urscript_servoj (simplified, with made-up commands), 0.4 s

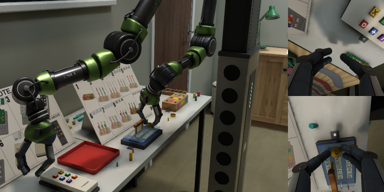R joints -82 4 80 -40 -81 -91, 208 172 51, 0 0 -100, -100 3 0, 23, tips 0 -20 144, 12 18 145, -12 22 147. L joints 61 30 49 -27 -95 -28, 301 752 93, 6 34 -94, -89 -40 -21, 18, tips 0 18 146, 12 -17 147, -12 -16 146. Torso joints 762. Base. Camera -381 1338 604, 44 -84 -31, -88 -47 1
right: servoj([-1.4290, 0.0628, 1.3908, -0.7045, -1.4096, -1.5796])
right: rq_move(207)
right: set_thumb([0.000, -0.020, 0.144])
right: set_index([0.012, 0.018, 0.145])
right: set_middle([-0.012, 0.022, 0.147])
left: servoj([1.0630, 0.5294, 0.8538, -0.4781, -1.6589, -0.4844])
left: rq_move(219)
left: set_thumb([0.000, 0.018, 0.146])
left: set_index([0.012, -0.017, 0.147])
left: set_middle([-0.012, -0.016, 0.146])
set_torso([0.762])
set_base([0.000, 0.000, 0.0000])

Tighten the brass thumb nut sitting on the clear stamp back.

right: servoj([-1.4290, 0.0977, 1.3493, -0.6968, -1.5177, -1.4421])
right: rq_move(227)
right: set_thumb([0.000, -0.018, 0.146])
right: set_index([0.012, 0.013, 0.147])
right: set_middle([-0.012, 0.014, 0.147])
left: servoj([1.0629, 0.5296, 0.8529, -0.4782, -1.6585, -0.4842])
left: set_thumb([0.000, 0.018, 0.145])
left: set_index([0.012, -0.018, 0.147])
set_base([0.000, 0.000, -0.0001])
